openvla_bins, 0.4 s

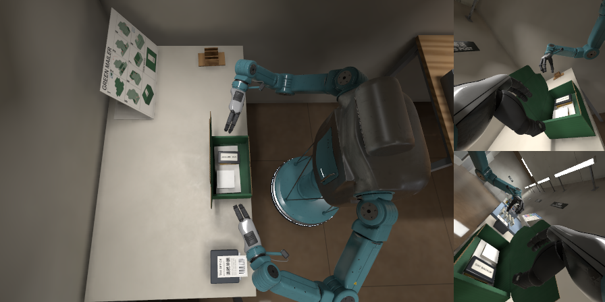R 17 -112 1108, -28 71 65, -18 63 -76, 67, tips 16 8 124, 21 90 126, 4 90 125. L 60 235 983, -15 -25 96, 41 86 29, 59, tips 15 -11 125, 21 -86 126, 4 -84 125. Base. Camera 1218, 3 -32 -95

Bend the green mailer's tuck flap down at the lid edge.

94 90 93 55 159 133 165 128 124 128 128 125 127 128 124 128 71 90 98 182 118 122 167 128 128 128 128 128 128 128 128 128 128 128 128
